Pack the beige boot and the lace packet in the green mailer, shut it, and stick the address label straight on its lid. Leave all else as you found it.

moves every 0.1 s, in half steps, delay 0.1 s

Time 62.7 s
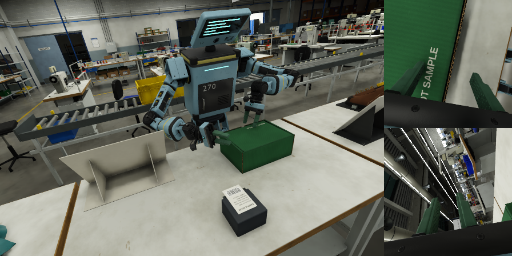C527 R524611409568500427510599509028e431610501 L570627485470592475465514593079e649582544

R473596432514538526500
R474586440513534523500
R481562457509526516500
R489536475507516511500
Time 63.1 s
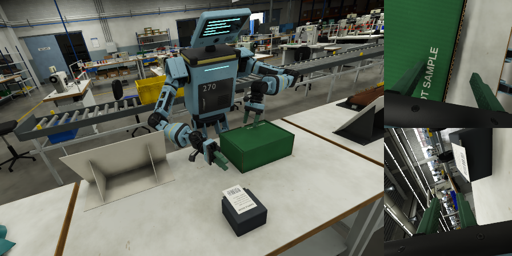C527 R517630395545518413495598517028e440612497 L570627485470592475465514593079e649582544

R496516488
hold
R500502500
hold
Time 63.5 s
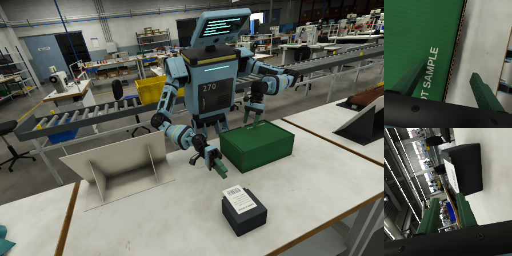C527 R516634393540521411493598520028e441612496 L570627485470592475465514593079e649582544

R501502498
R499510491
R500518481
R505526466
R509530455
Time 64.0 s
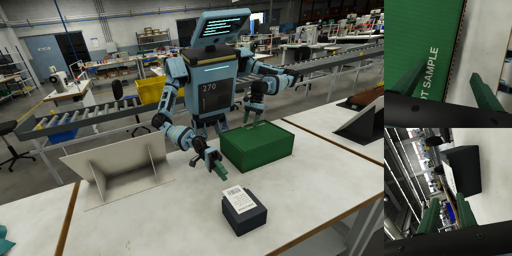C527 R516636390540521411493598520028e446613495 L570627485470592475465514593079e649582544

R514522452
R517512457500500500497
R513506468
R508506482500500500475
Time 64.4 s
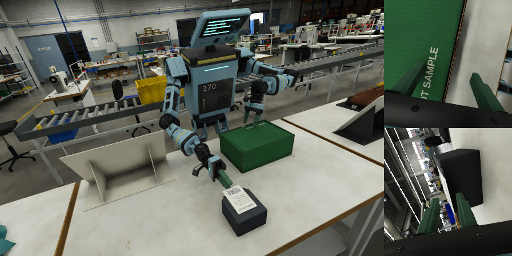C527 R520641380541521411493598519025e458612492 L570627485470592475465514593079e649582544

hold
hold
hold
L498498499
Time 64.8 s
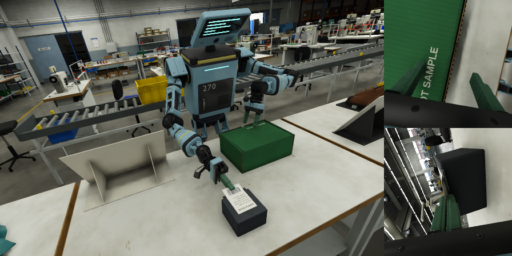C527 R520640379541520411493598519000e459612491 L571627485470592475465514593079e649582544

R499500504 L500488500
R496492505 L501478496500498500495
R494478511 L508476488499490502500
R494468517503500499500 L518476477500478506481e506484502
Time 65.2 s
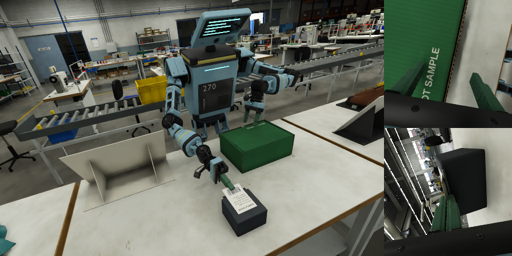C527 R520639379541521411493598519000e456611491 L571624484470592474463514592074e650580544

R502472520508498496500 L537466453499458508500
R512476521515496493500 L549456436500444513482
R523466531527494488500 L552454433500440513500
R529456544535494484500 L551454437500442513481
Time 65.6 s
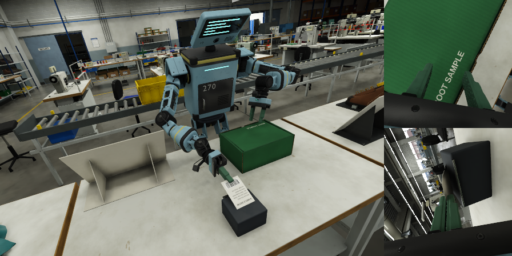C527 R521633384543526414497596528000e446602487 L580616474473589464434510574042e651576544

R531450557539492484500 L551452437498440512500
R538448568541492484500 L554454434498438512492
R542448576532492486500e475442487 L544460445499450510500
R548456582520492492500e485470495 L529474464500466506500
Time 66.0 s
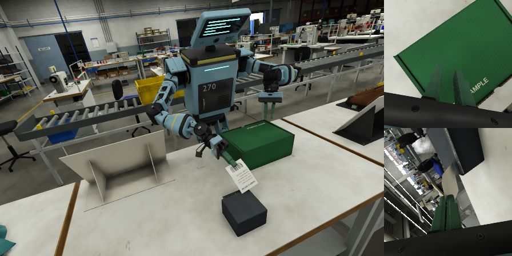C527 R529621397551543426506584553000e439588483 L591605460483587453407502537020e650573542

R551464587505494498500e496498501 L515488480499482504500
R554474590492498504500e507520504 L506498494500494500500
R557472593481500506500e518528504
R559476594477500507500
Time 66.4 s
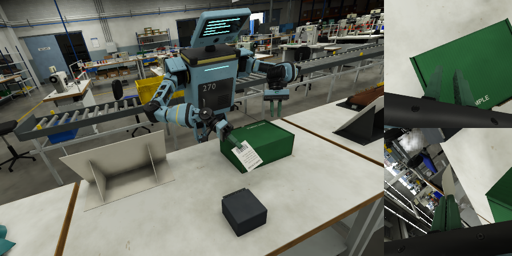C527 R540614416553544428505584554000e440590483 L595602456487587452403500526020e649572541

R556482595478500507500
R555478593476500509500
R554480595476500509500
R554484595476500509500
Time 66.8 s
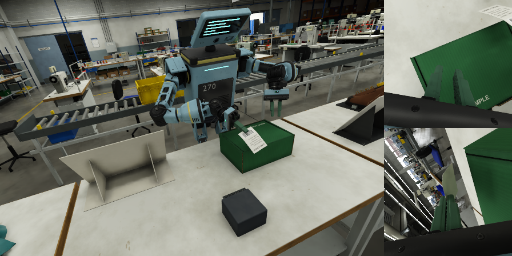C527 R552609438551533421499592538000e449598484 L594603456487587452403500526020e649572541

R546494588478506509500e573530502
R539506583480514510500e582534509
R529512565485514507500e571532514
R517512544490512505500
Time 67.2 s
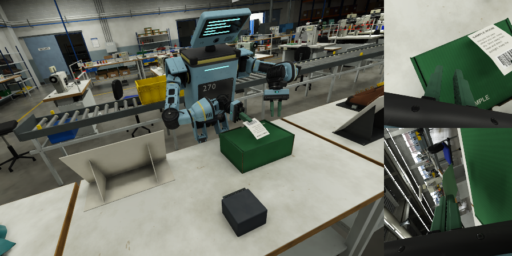C527 R562608457544523413494597523000e465605486 L594603456487587452403500526020e649572541

R507510522494508504500
L498500499
R500502500500500500500
hold
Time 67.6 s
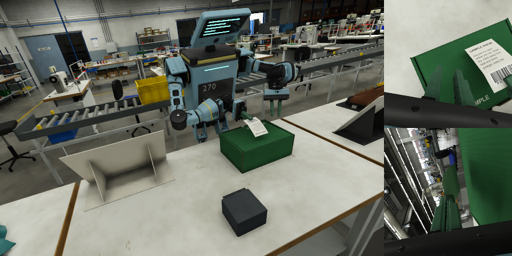C527 R563609461540521411493598520000e469607487 L594603456487587452403500526020e649572541

hold
R499506502 L492504497
R497512503 L481508494
R492524504 L461516485
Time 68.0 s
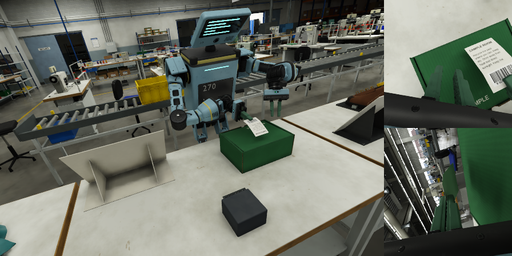C527 R563610462540521411493598520000e468607487 L593603456487587452404500526020e648572539

R488536504500498500500 L443524476
R487544508 L433532473
R488544511 L431532474499498502500
R492538512e489510509 L440536477
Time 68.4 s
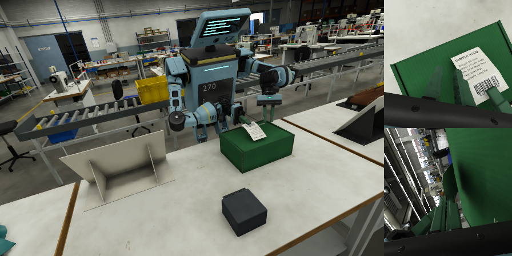C527 R561618463541521411493598520000e465611490 L580609450487587452403500526020e638576531

R494532511 L453542482
R497522508 L467548486
R498516506 L475552492
R499508504 L483540494
